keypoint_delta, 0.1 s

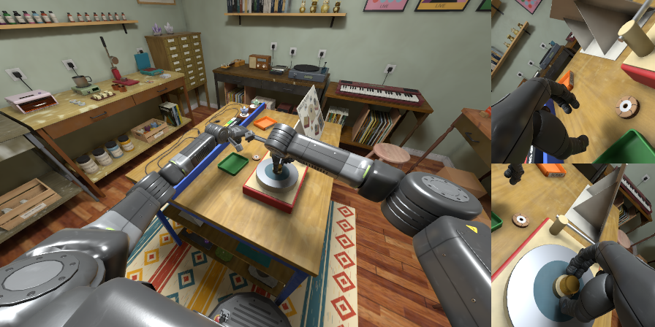R 128 448 467, 0 100 0, 45 0 90, 36, tips 15 21 124, 24 72 125, 6 73 125, -10 40 65, -21 39 59. L -10 490 681, 11 91 39, -68 36 -64, 43, tips 15 -18 124, 24 -76 126, 6 -76 125, -10 -40 66, -21 -40 59. Base. Camera 577, 0 68 73, 100 0 0

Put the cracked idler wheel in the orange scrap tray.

R500495499498501497502501505t500500500i500500500m500500500r500500501l501500500 L502500500496502494503499503t500504500i500496500m500496500r500500500l500500499 B500500500
